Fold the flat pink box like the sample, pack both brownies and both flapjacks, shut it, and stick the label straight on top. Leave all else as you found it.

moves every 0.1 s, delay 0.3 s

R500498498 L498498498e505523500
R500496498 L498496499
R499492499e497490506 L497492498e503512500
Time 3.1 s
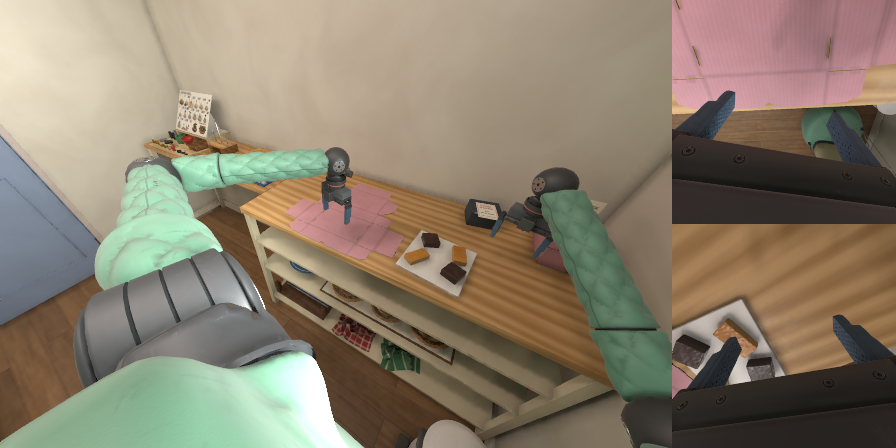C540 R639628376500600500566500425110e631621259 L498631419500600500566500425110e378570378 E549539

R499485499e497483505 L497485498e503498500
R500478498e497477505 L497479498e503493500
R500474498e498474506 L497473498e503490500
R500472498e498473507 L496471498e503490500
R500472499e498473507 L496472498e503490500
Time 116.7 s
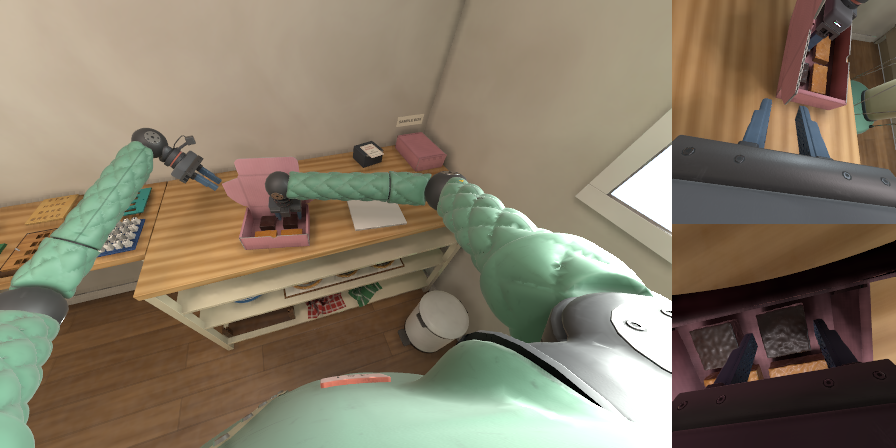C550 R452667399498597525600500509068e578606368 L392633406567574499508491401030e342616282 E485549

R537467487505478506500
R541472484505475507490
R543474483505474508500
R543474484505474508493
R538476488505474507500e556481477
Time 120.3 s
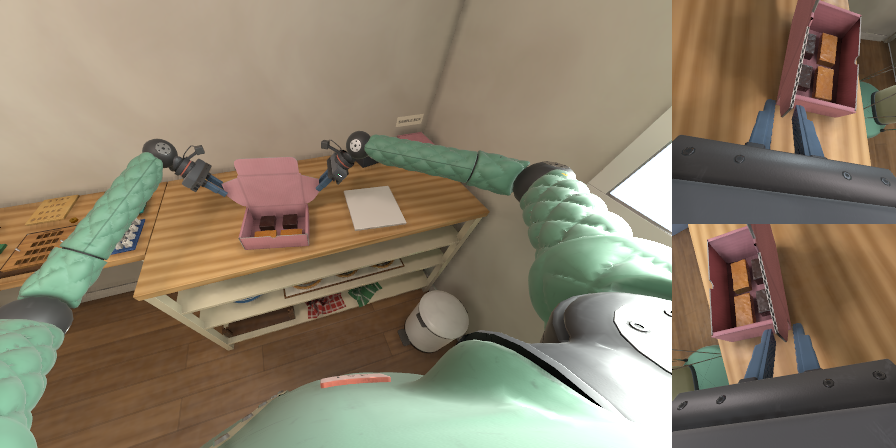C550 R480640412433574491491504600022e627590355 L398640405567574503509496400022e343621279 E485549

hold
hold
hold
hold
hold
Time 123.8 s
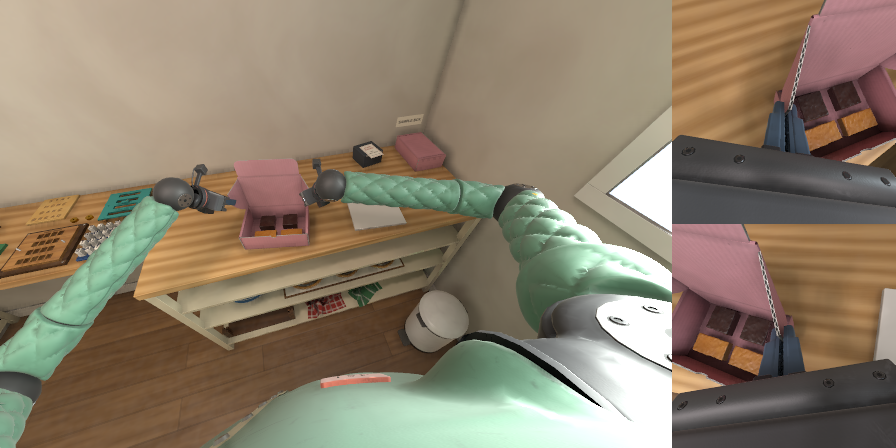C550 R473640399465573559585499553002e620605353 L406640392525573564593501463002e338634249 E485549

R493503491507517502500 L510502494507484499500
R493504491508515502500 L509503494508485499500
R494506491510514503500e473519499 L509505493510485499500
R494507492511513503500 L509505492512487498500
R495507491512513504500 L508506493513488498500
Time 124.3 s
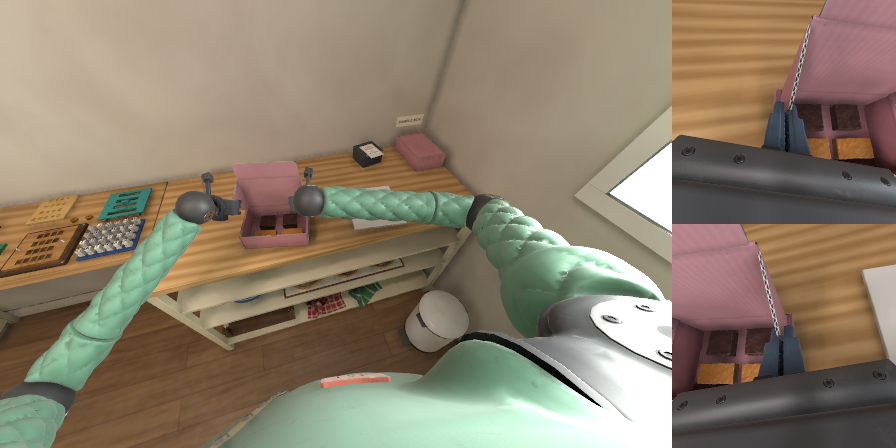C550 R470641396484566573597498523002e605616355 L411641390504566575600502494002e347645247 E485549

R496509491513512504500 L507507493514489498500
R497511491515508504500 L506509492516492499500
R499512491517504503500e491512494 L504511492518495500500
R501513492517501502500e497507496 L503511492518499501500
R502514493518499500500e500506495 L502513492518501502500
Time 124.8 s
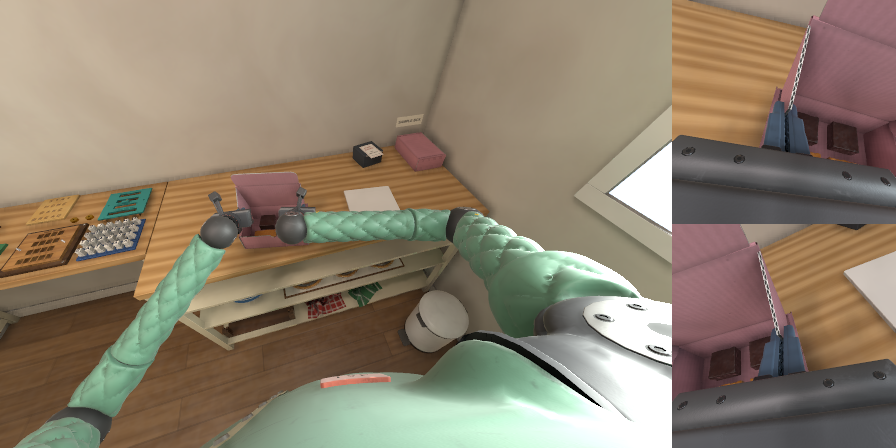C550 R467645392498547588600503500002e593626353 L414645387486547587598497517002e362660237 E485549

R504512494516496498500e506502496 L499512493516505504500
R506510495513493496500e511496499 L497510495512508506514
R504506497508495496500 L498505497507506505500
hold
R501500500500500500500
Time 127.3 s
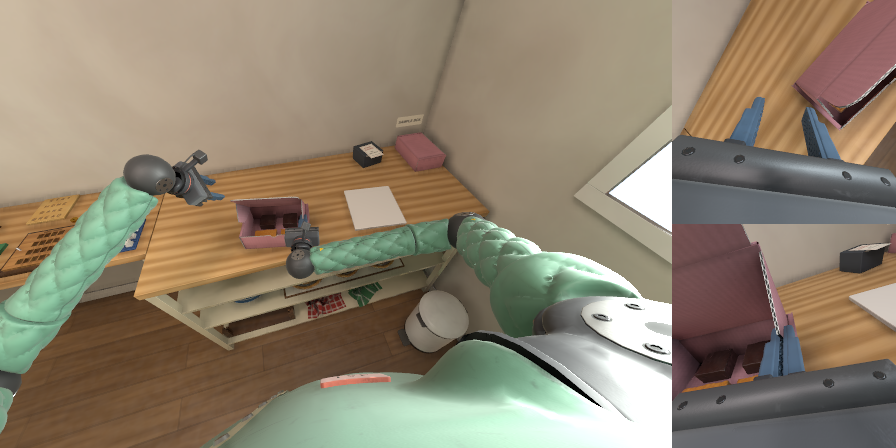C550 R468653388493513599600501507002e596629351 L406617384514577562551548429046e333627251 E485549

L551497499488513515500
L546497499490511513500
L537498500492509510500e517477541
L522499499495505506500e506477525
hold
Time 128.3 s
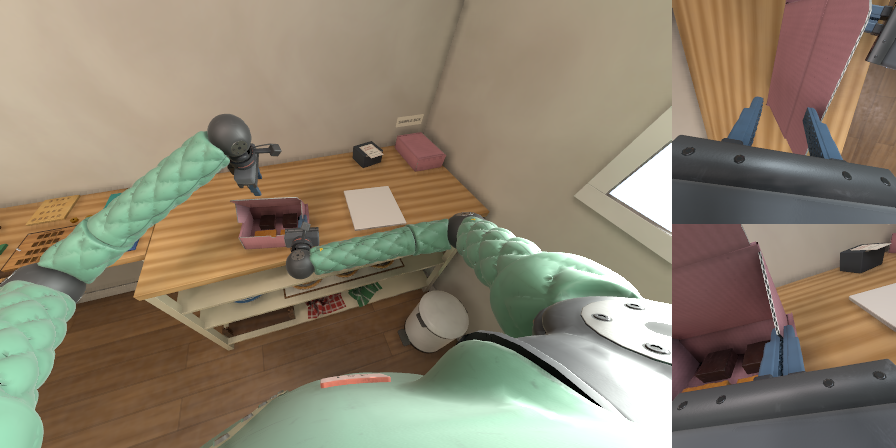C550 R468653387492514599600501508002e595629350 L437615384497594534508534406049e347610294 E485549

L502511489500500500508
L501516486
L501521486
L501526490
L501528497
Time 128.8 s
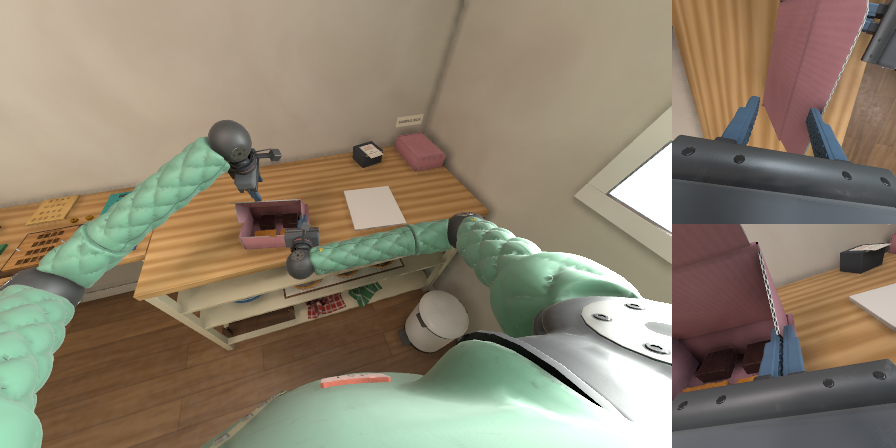C550 R468653387492513599600501508002e595629350 L437618382497594534508534406057e347612292 E485549

L500528504
L499527510501500500493
L499524515
L500522518501500500475
L500517518
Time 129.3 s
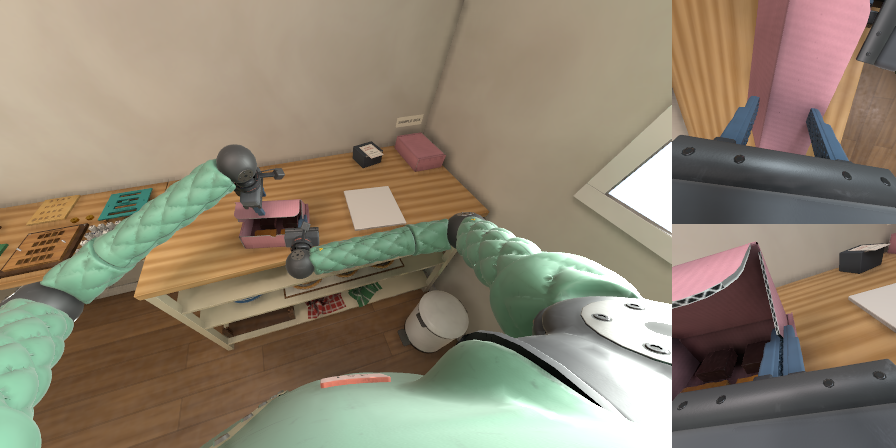C550 R468653388493513599600501507002e595629351 L438630379497594533508533406058e346617287 E485549

R500498498498499501513 L500518514
L500513509
L500508504
hold
R500498498
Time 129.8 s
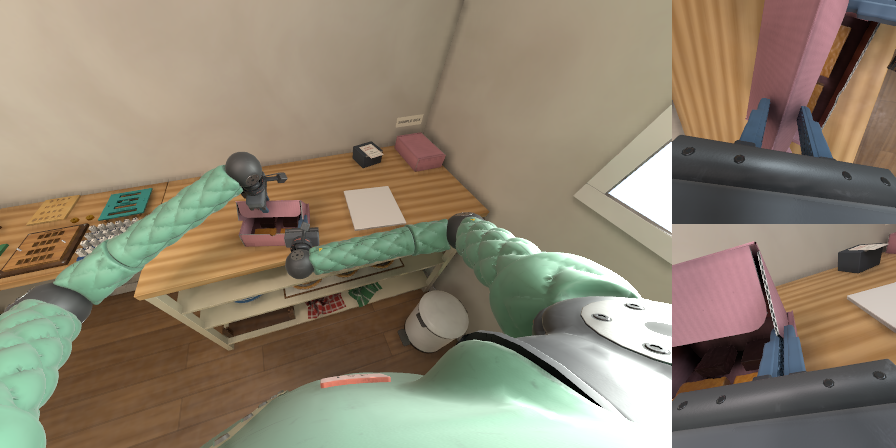C550 R468654388493514599600500507003e595629351 L437639387497594534508534406034e348620288 E485549

R501496486
R504494472501500500504e500505497
R514486471502497496500e513495499
R527477478502494491510e530480502
R538471487503491487500e545466504
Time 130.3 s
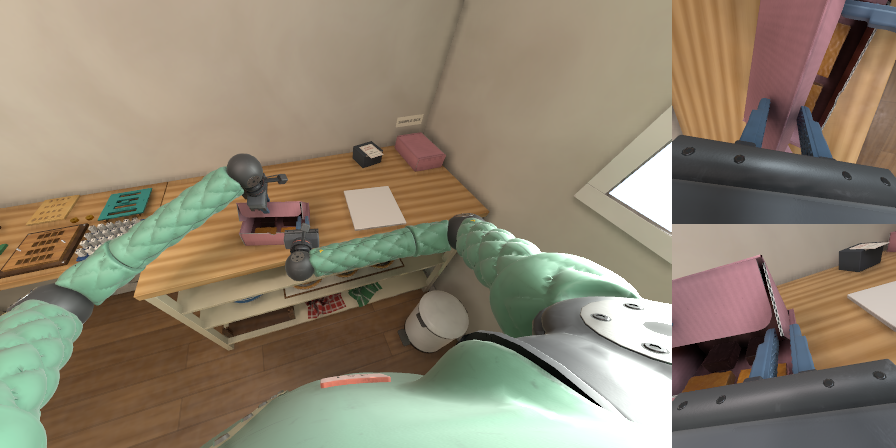C550 R468653384492514599600501508015e595630350 L437641388497594534508534406034e348620287 E485549

R541469494503490485504e552458503 L501500500
R543471504504489483500e557451499 L501505497507499501500
R542476515504488483500e559446494 L501510493514499501500
R539483528504489483500e557447490 L500514489518500501500
R532491537503490485500e545453489 L500515490518500501500
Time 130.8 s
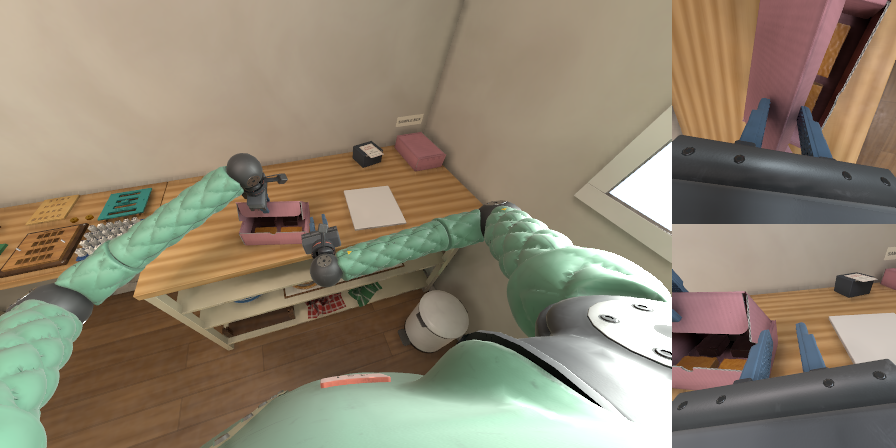C550 R484640376481513597596480521029e612618350 L437641388497594535508535407034e348620287 E485549

R528496543503490485500e537458488 L500516491518500501500
R527497545503490486500e532461488 L500516492518500501500
R528497546503490486500e528465487 L500516493518500502500
R528498544503491486500e523470488 L500515493516500502504
R528497544503491486500e519474489 L501509493505500500500
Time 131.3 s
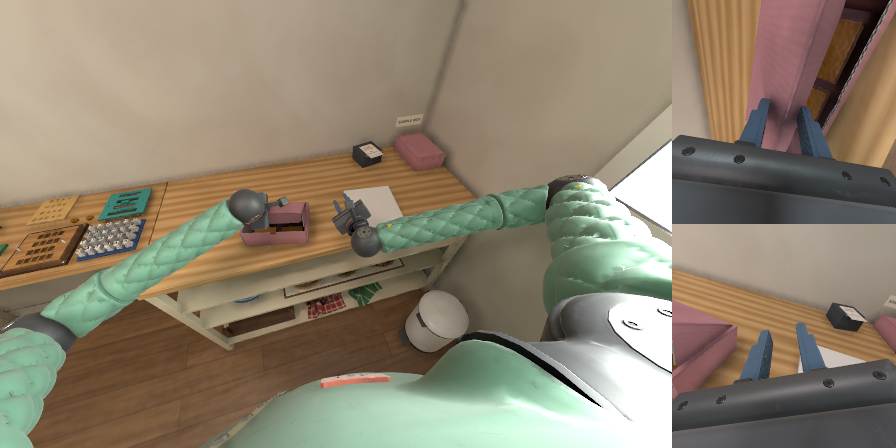C550 R503634394466514593580452537029e640592345 L437649384495578563507563423034e343627274 E485549

R528498544503490486500e515475491 L501503492491500498511
R528498544503490486500 L500499493483500498500
R528497544503491486500 L500499493480500498510
R528498544503491485500 L500499491480500498500
R527498543503491486500e502484501 L500499490481500499516
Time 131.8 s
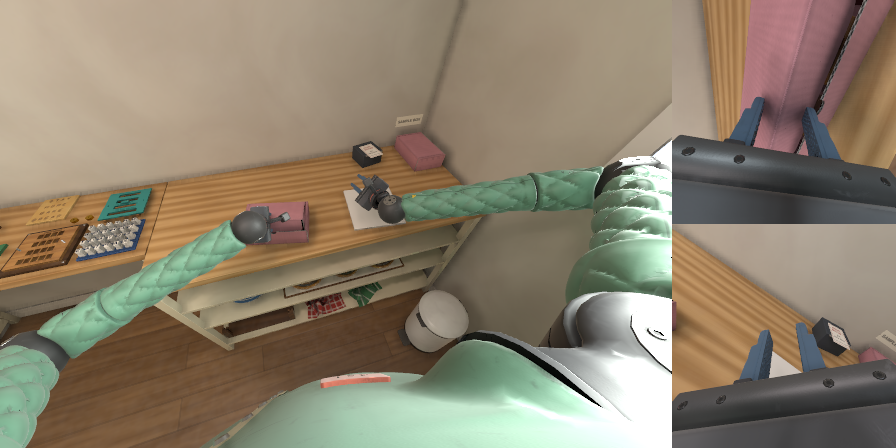C550 R518634419454519587557432545029e653575338 L437654381494573568507568427046e342631266 E485549

R527497542502491486500e498484505 L500506486483500499500
R528497543503491486500e496485507 L500511483486500499503
R527497542503490486500 L500516484489500499500
R528497543503490486500 L500517489491500499500
R529498544503491486500 L500515493494500499500
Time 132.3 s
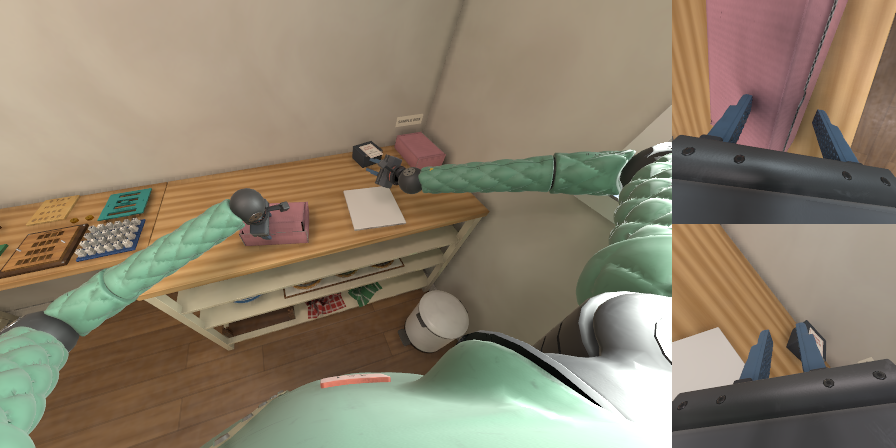C550 R533633443446528579529418549029e657565334 L437655375496592539508540408076e343627274 E485549

R529499544503491485500 L500511496496500499500
R528498544503491485500 L499506498
R528498543503491487500 L499502498499500500500
R529505542502493488500
R528515539502495490500
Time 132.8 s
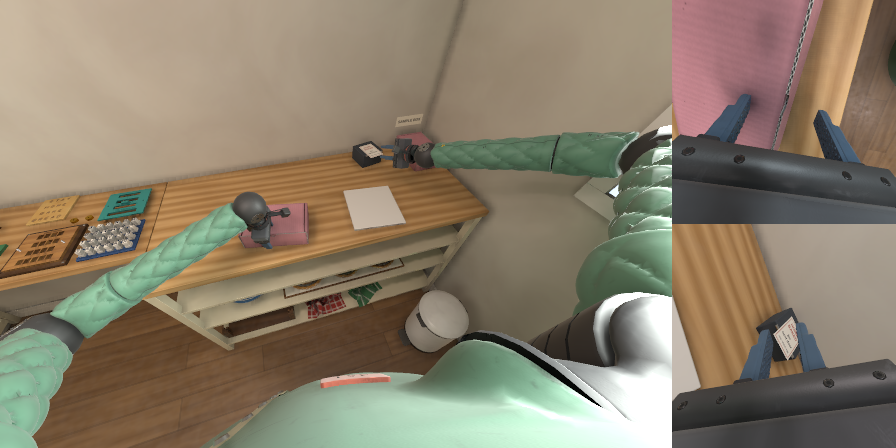C550 R548634467440538571497411546029e654559338 L438663371498596528508528404076e344629274 E485549

R524521532501497494500
R519525521
R511515511
hold
hold
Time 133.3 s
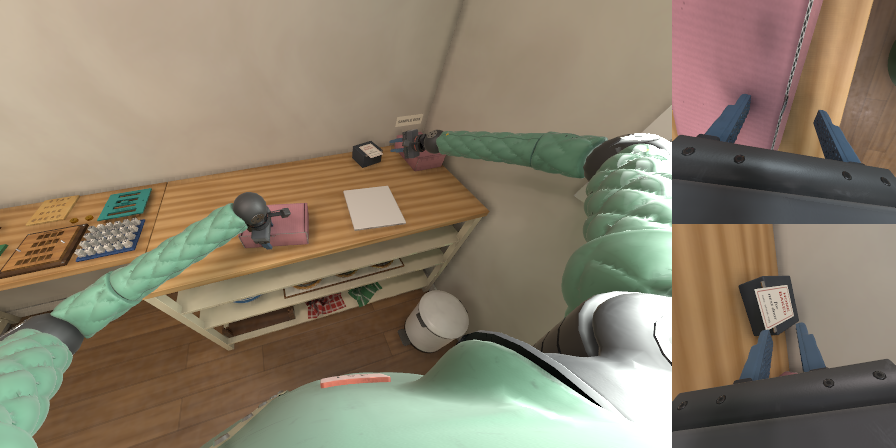C550 R562641488440546565478412542029e647567344 L438663371498596528508528404076e344629273 E485549

R499497498501500500500
hold
hold
hold
hold
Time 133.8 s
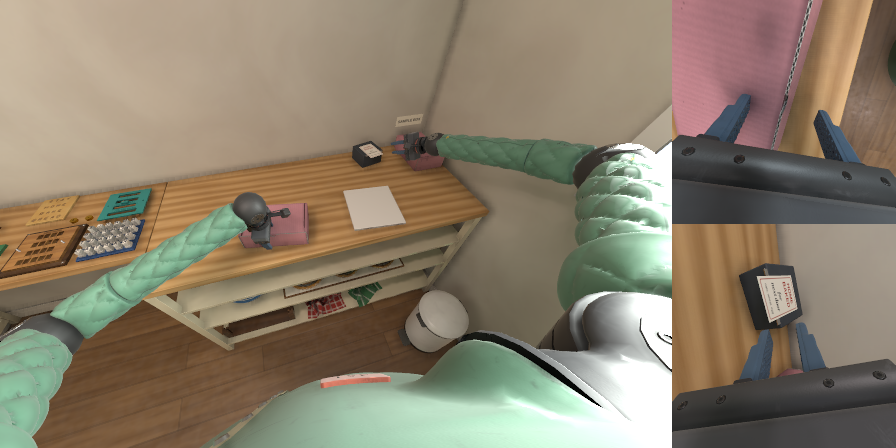C550 R564644490440546566478412542029e646572345 L438663371498596528508528404077e344629273 E485549

R499497498
R498496498
R499496498
hold
hold
hold
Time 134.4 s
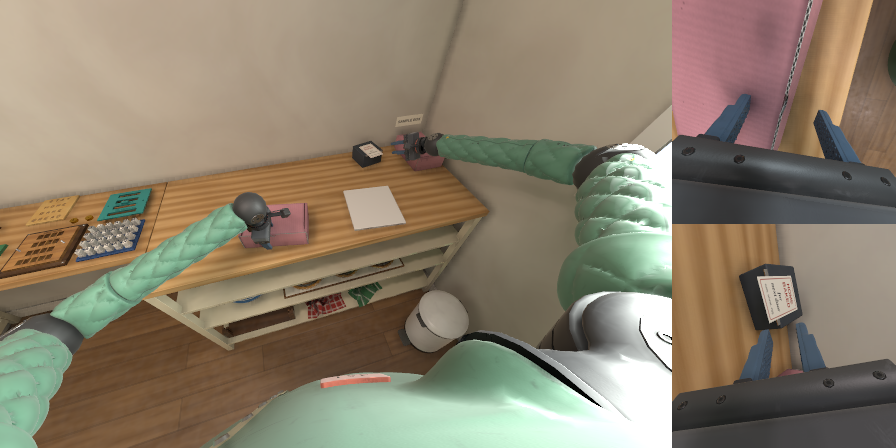C550 R564644490440546566478412542029e646572345 L438663371498596528508528404076e344629273 E485549

R492504499504500502500 L499492499
R486511500508499504500e488546498 L499483499
R484517500510499506497e485554496 L500477503498500500492
R486515500511500506500e482555497 L501477508497500500500
R485516499511500506500 L500477512496500500472
R485515501511500506500 L501478521492500499500
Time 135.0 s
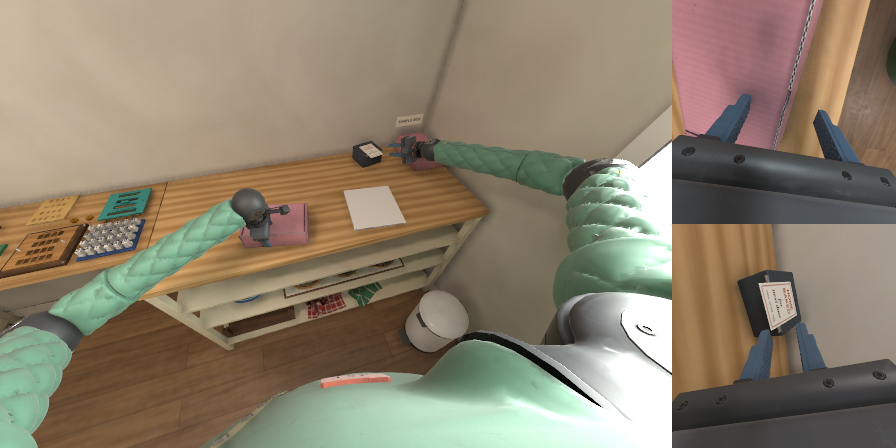C550 R561647490438539568481408535029e645580344 L438659371498596527508528404076e344628275 E485549

R483515504511499506496 L502479532488500499481
R484513509508500504500 L502479538487500499500
R487508513505500503500 L502480538487501499489e520470547
R488501515504500502500 L501482533489501499500e512459544
R489500515 L500484526491500499500e510461536
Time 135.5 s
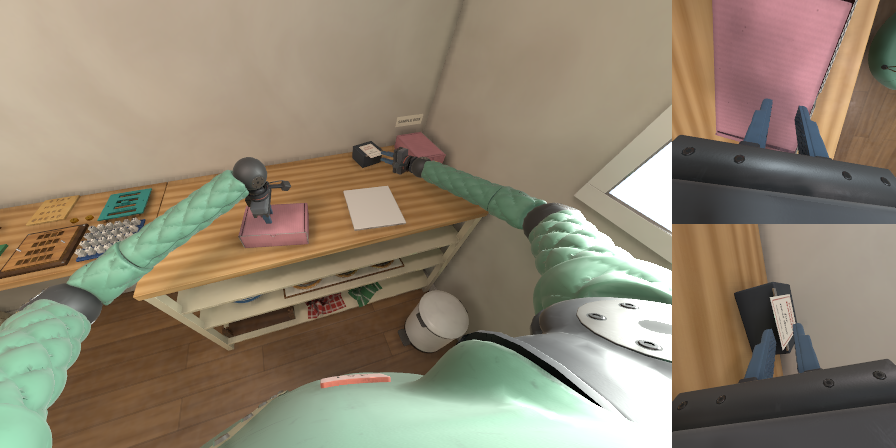C550 R553657492434519573491402517022e636609338 L438648384499599513508513401029e350623288 E485549

R492498509 L500490513495500499500e509478522
R497497502501501500497 L500494503
hold
R500497498500500500479
hold
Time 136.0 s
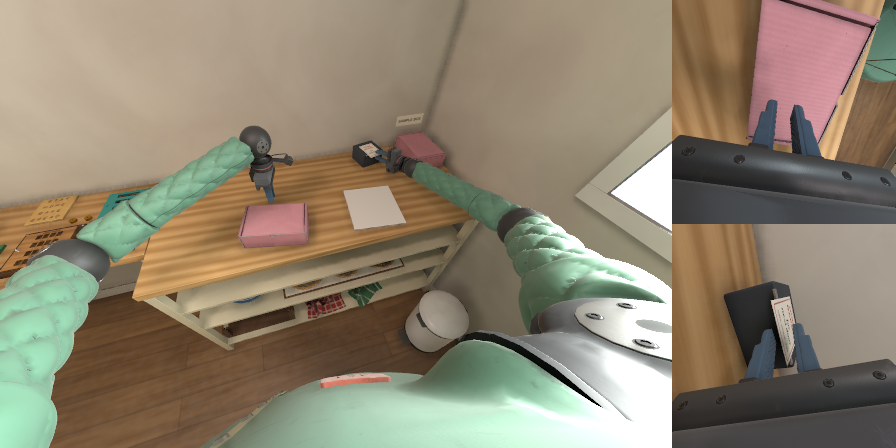C550 R548659499433514573493401513022e625617341 L439641397501600496508496400018e355606305 E485549

hold
L499499500
R499499500500500500500
hold
hold
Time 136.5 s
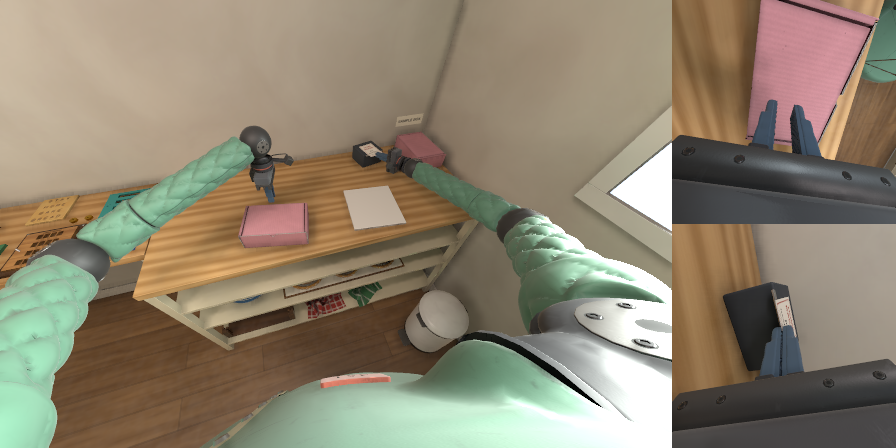C550 R548658499434514573493401512000e625617342 L439641397501600497508497400018e355606306 E485549

hold
hold
L498499499
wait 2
L499499499
hold
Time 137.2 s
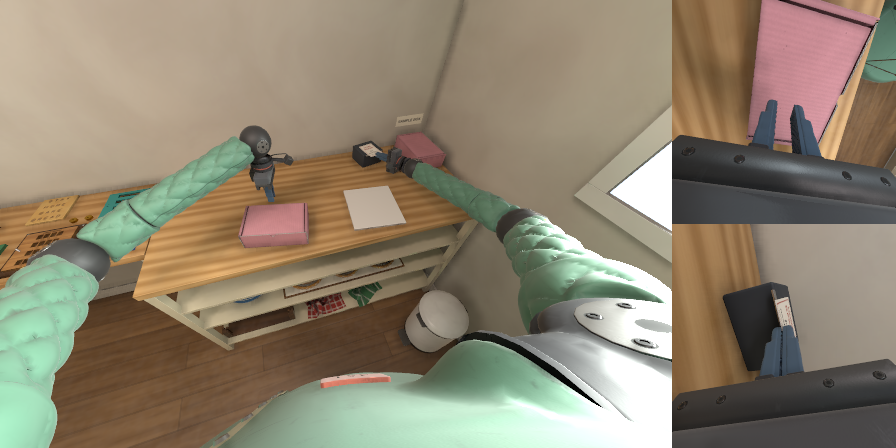C550 R548658499433513573493401512000e624618342 L439641397501600497508497400018e355606306 E485549

R499499499
R501497496
R504494491
R509485482
R511474476
R513467473
R511466472
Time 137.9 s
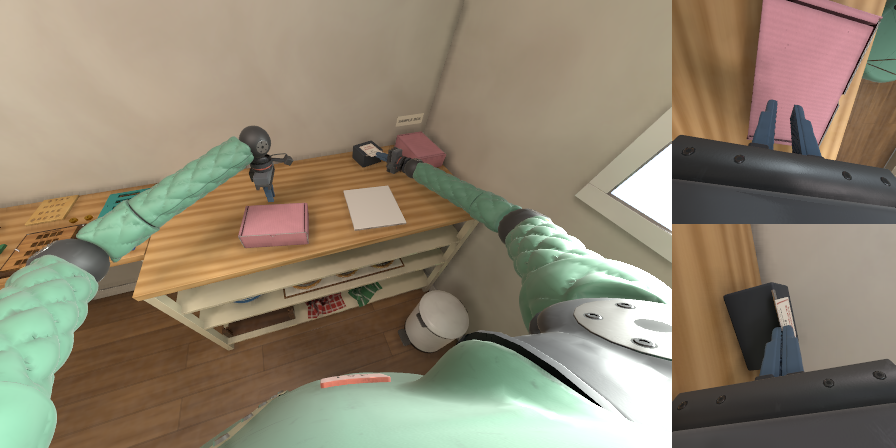C550 R548658498433514573493401512000e627617340 L439641397501600497508497400018e355606305 E485549

R505468468500501500500
R496471463500502500500
R483480460499502500500
R473489458499503500500
R465495458499504500500
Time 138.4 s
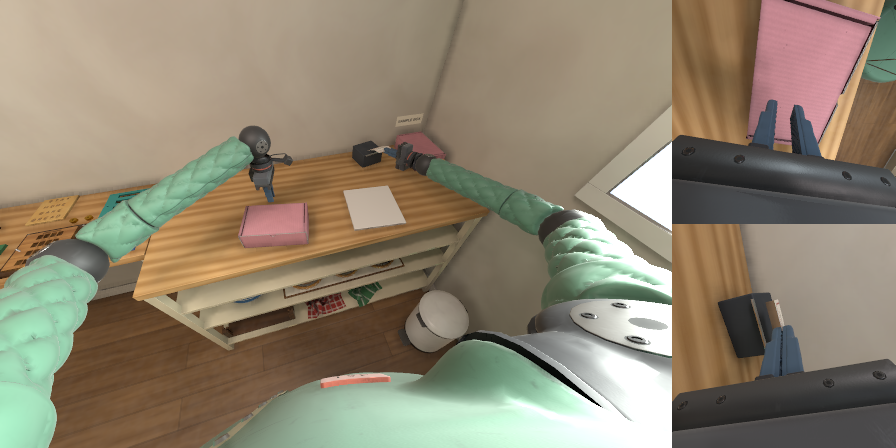C550 R554643484434514574493401513000e645608330 L439641397501600497508497400018e355606305 E485549

R464499459499504500500
R464498460499504500500
R464499460499504499500
R464498460499504499500e491518497
R464499460499504500500e488522497
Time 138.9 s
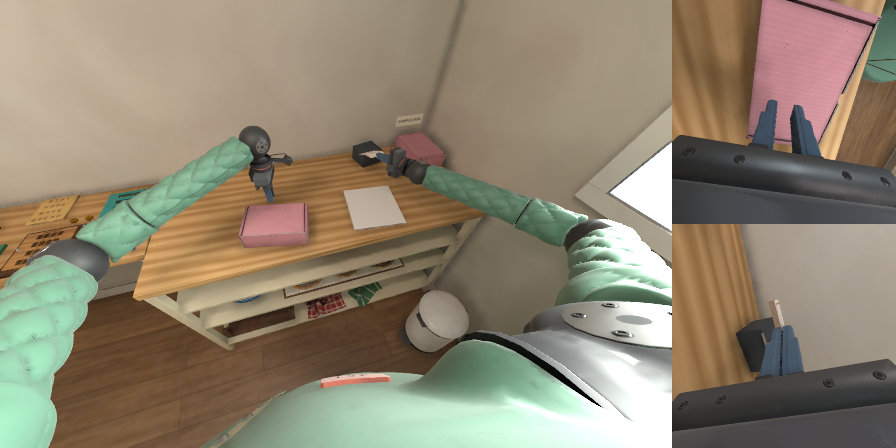C550 R542638464439516578494401515000e653607322 L439641397501600497508497400018e355606306 E485549

R463499459499505500500e487521499
R463499460499505500500
R463499460499504500500
R463499459499504499500
R463499459499504499500
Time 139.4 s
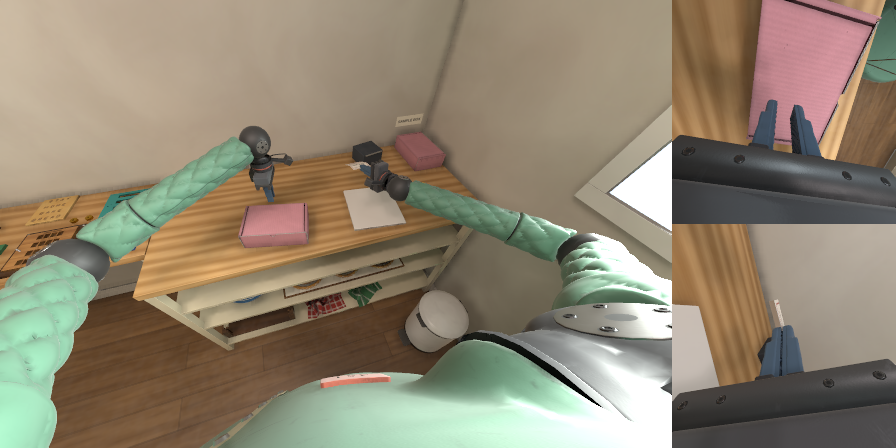C550 R522638441447518583494402518000e650616318 L439641398501600497508497400018e355606306 E485549

R463499459499504500500
R463498459499505500500
R463499459499505500500e469528504
R463500459499504499500
R463499459499504499500
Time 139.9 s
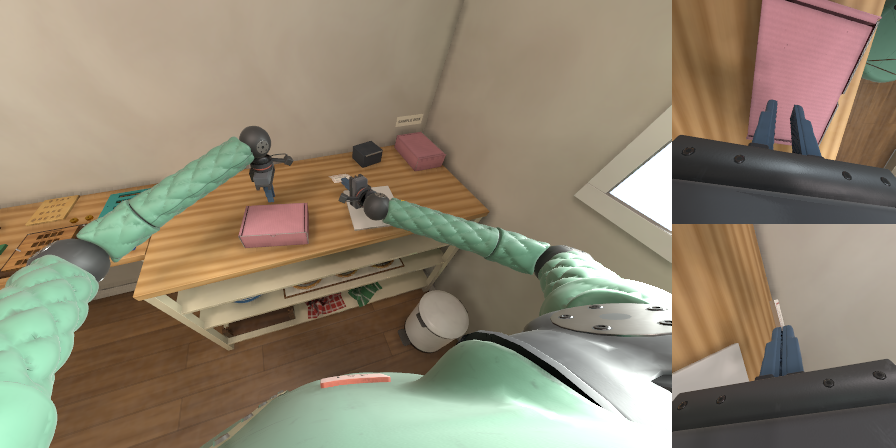C550 R503639420454520586495402521000e642628317 L439641398501600497508497400018e355606306 E485549

R463499458499505500500
R463498459499505500500
R463499459499505500500
R463500460499504500500e454529498
R460500466499504499500e450526501
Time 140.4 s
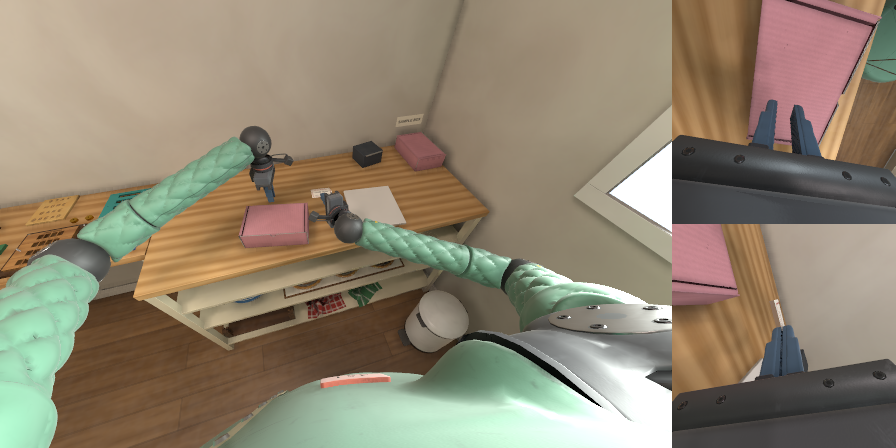C550 R484639398461523589496403523000e625644317 L439641398501600497508497400018e356606306 E485549

R454501472499504499500e443526501
R451503485e442521503 L500499499
R448506497e443515507
R452506505e450508510
R461505507e459504509
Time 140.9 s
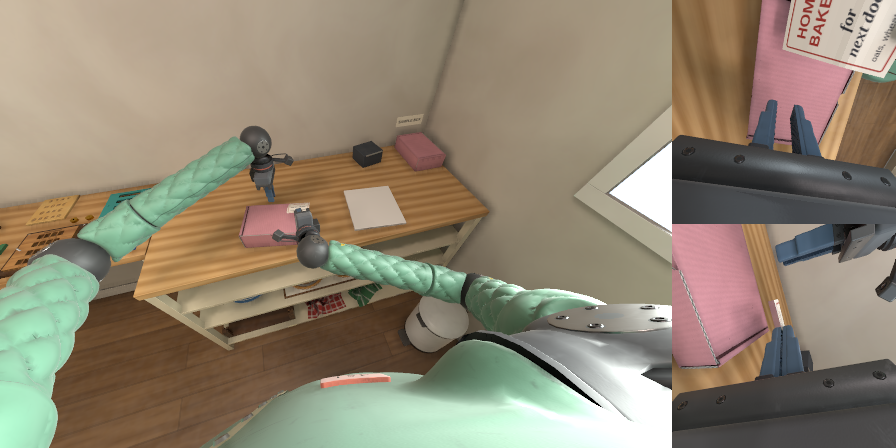C550 R463639380469525592497403525000e600660315 L439641398501600497508497400018e356606307 E485549

R476502505e474501507
Re490500504
hold
hold
R501499499
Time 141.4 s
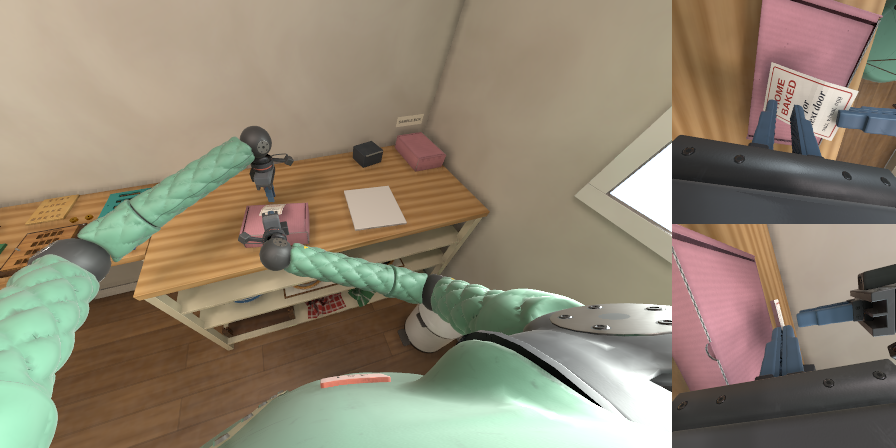C550 R441643381470525592497403526000e578665318 L440641398501600497508497400018e357606306 E485549

hold
hold
R502500500
hold
hold
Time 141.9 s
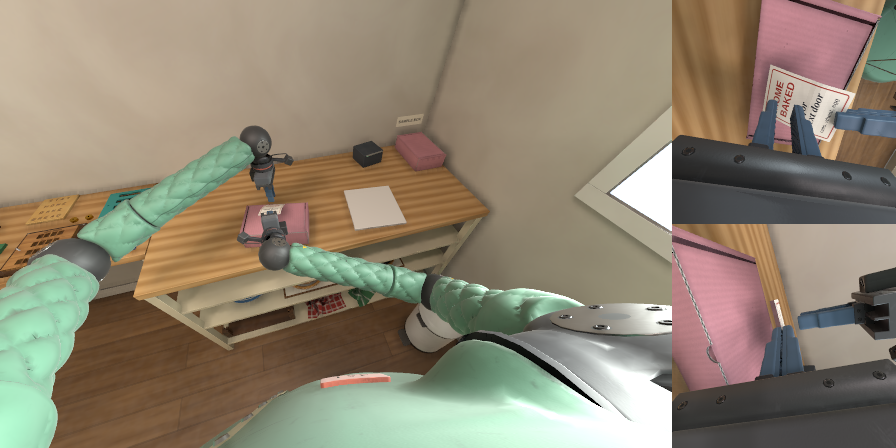C550 R440642381470525592497403526000e577665318 L440641398501600497508497400018e357606307 E485549

R501500499 L501500499
R502507500 L501507499
R502515501 L500515499500499501500
R502518500 L500519499
R501517498500501500500 L501518499
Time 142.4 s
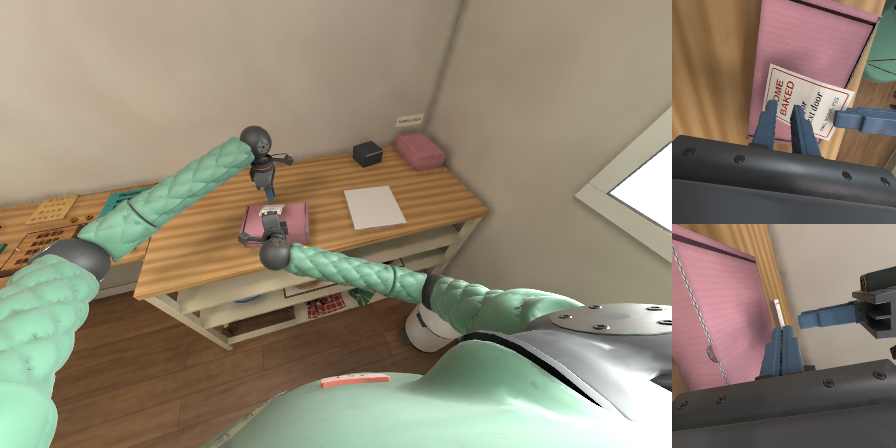C550 R441643381470525592497403526000e578665318 L440641398501600497508497400018e357606306 E485549

R501515497 L501510499
R501513496 L501503499
R501512496e503500498 L501507499
R501510495e502499499 L501516499
R501506497 L501519500
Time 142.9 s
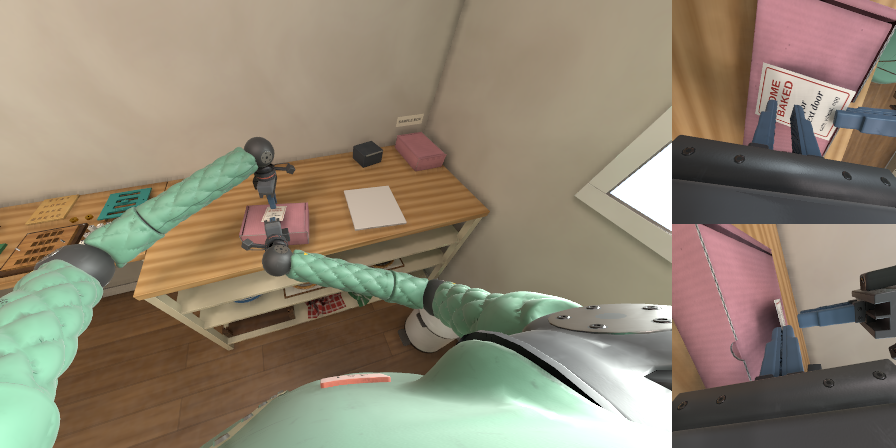C550 R441652381470525592498403526000e579667314 L440650398500600497508497400018e357609305 E485549

L501518500
L501513500
R501498499 L501508499500500500500
R501496499 L501503499
R501494499500500500512
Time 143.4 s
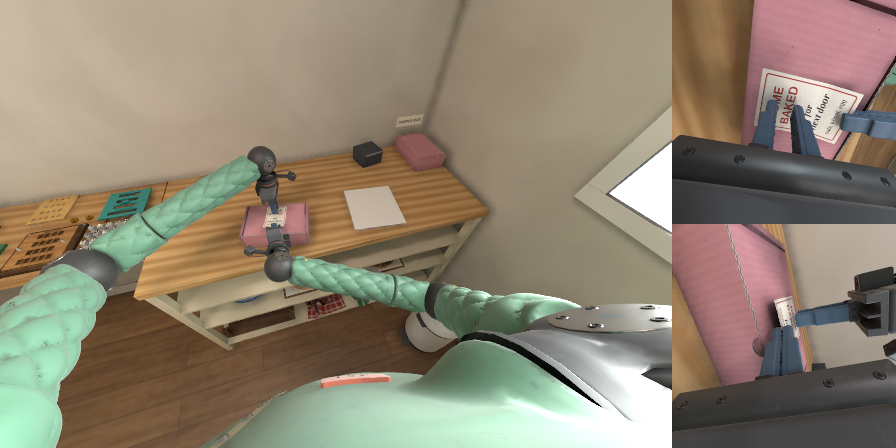C550 R441657380470525592498403526000e580667313 L440658398500600497508497400018e358613304 E485549

R501495499
hold
hold
R502498497
R504495489
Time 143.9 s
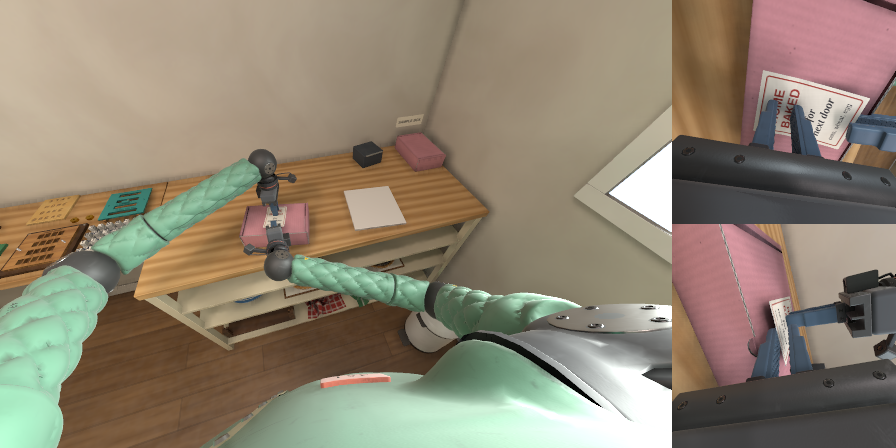C550 R441656381470525592498403526012e580667313 L439660399500600497508497400017e358614304 E485549

R508492477
R512489465 L501497498
R514488458e510505487 L501492496
R514488458e509505488 L502492485
R512488464 L503496472
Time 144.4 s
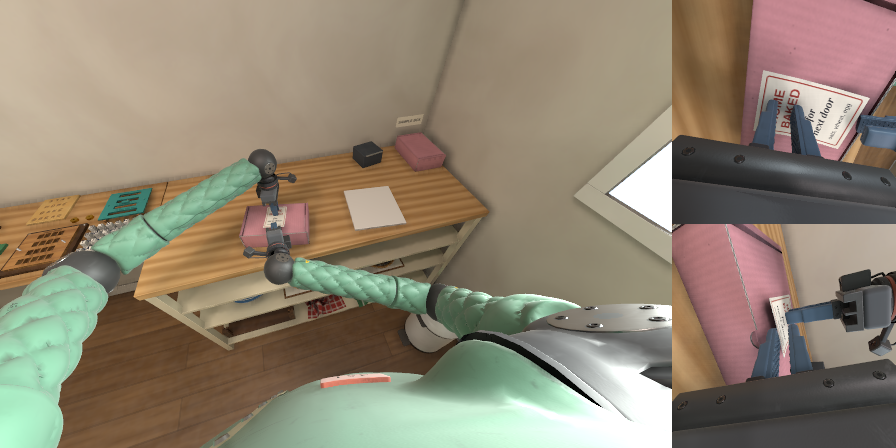C550 R443654376470525592498403526012e581668311 L439660399500600497508497400017e359614304 E485549

R507493477 L503500466
R502496493 L503501470
L502503482
L501505494
L502506499
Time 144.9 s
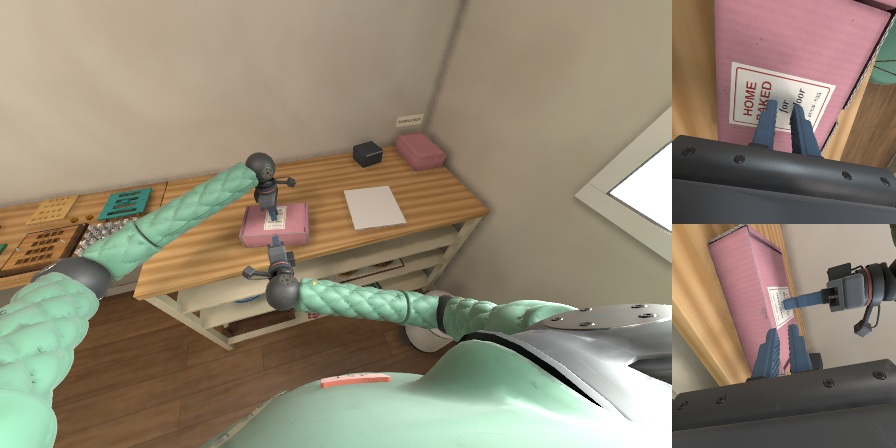C550 R449649357470525592498403526012e586671304 L440658389500600497508497400018e354615299 E485549

L502505499
L502504499
hold
hold
hold
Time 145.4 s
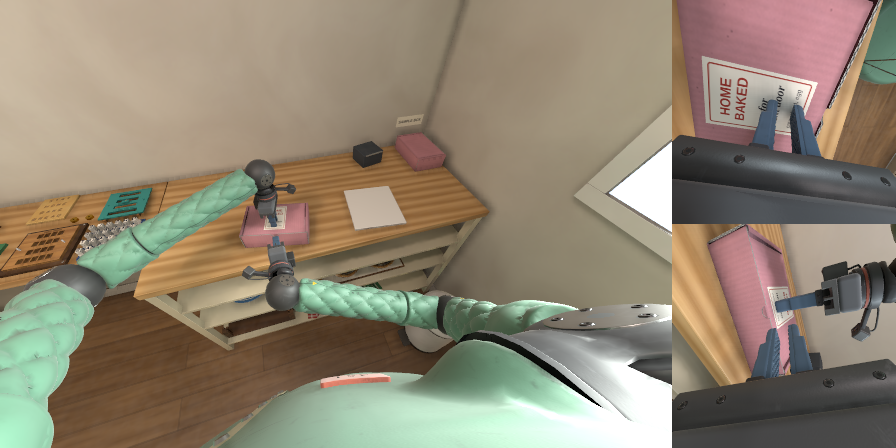C550 R449649358470525592498403526012e586671304 L440660385500600497508497400018e353616297 E485549

hold
hold
R502498499
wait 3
R502493495500500500519 L502493498
R504488491500500500538 L501481497499500500515
R505486488 L498468495
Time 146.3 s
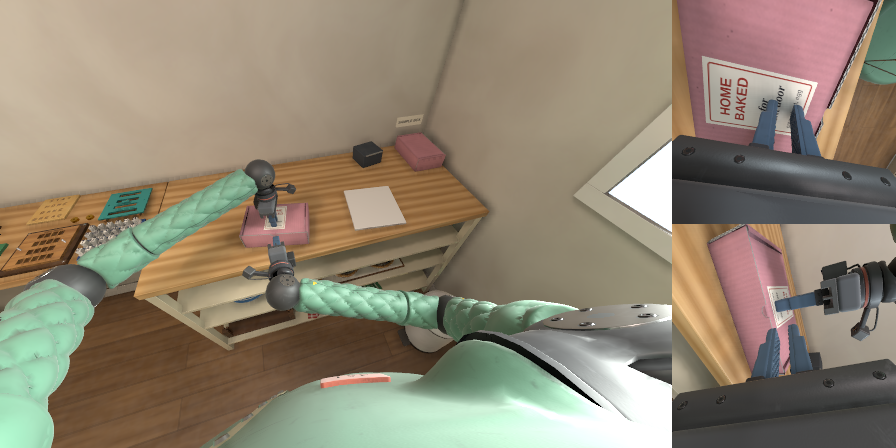C550 R449649358470525592498403526012e586671304 L440660385500600497508497400017e353616297 E485549

R505485487500499501540 L494461491500500500537
R504485487500500501535 L490458489e485476501
R504487489500500500500 L487460488500500500521e480465501
R502492493 L488465489e483469501
L491471491e486473500
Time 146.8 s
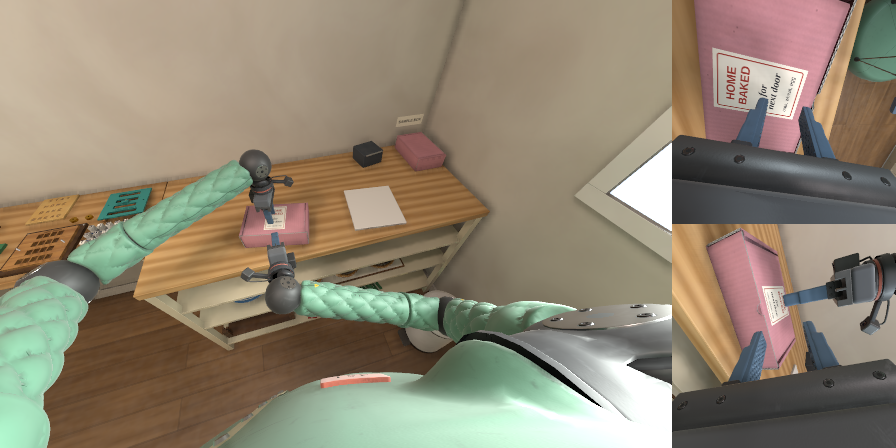C550 R450644353470525592498403526053e586671303 L439649383500600497508497400049e351612297 E485549

L496484494e493483502
hold
L502498499
hold
hold
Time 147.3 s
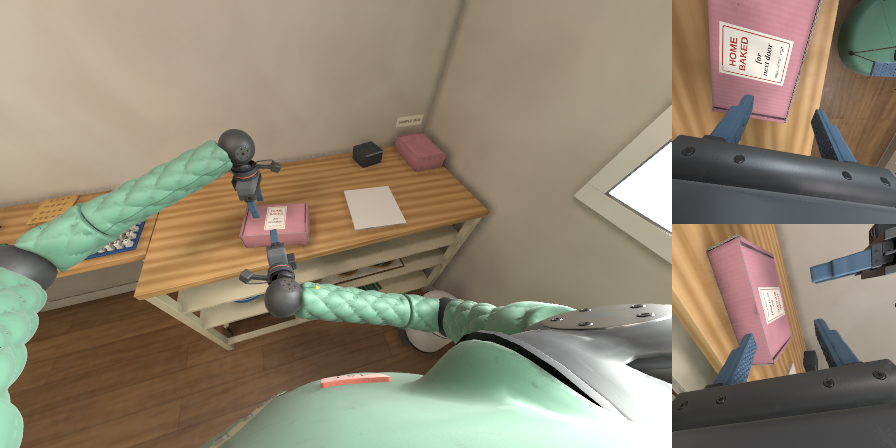C550 R451641351470526592498403526070e585672303 L434633378500600497508497400070e342597297 E485549

hold
L502499499
R501499498 L503499499
hold
R501499499
hold
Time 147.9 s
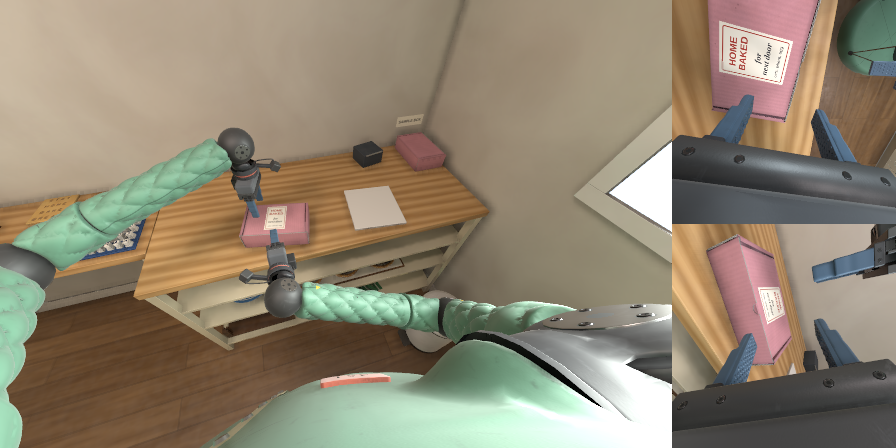C550 R451641351470526592498403526070e585672303 L434633378500600496508496400070e342597297 E485549

hold
hold
hold
hold
hold
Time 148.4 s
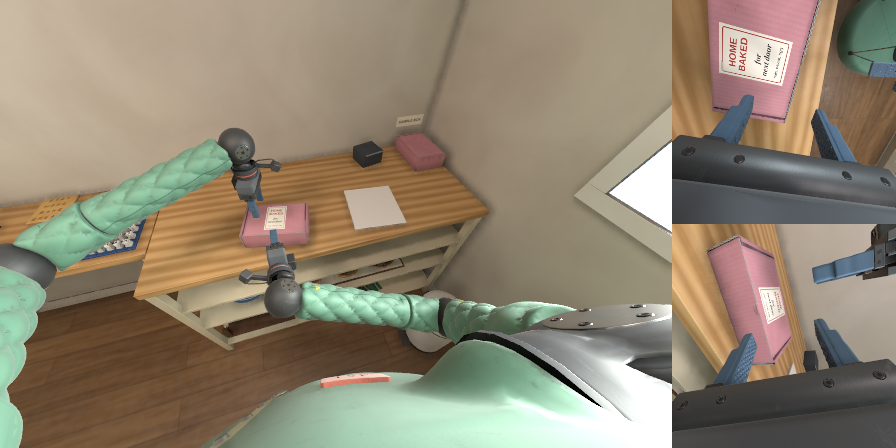C550 R451641350470526592498403526070e585672302 L434633378500600496508496400070e342597297 E485549

hold
hold
hold
hold
hold
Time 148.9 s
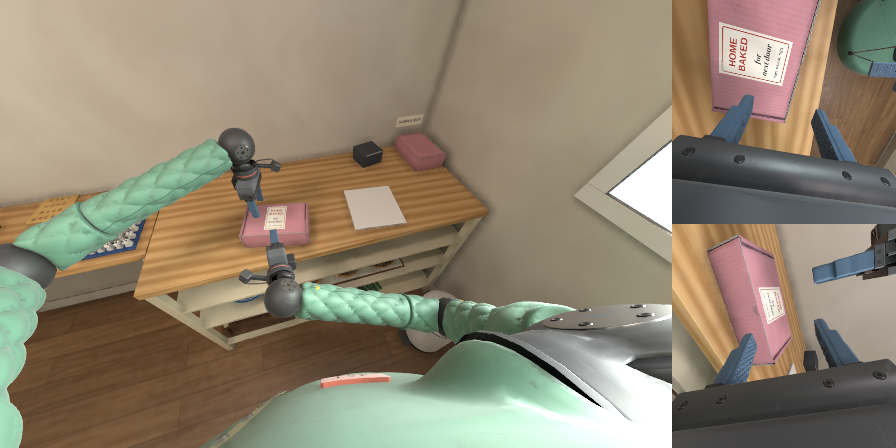C550 R451641350470526592498403526070e585672302 L434633378500600496508496400070e342597297 E485549

done
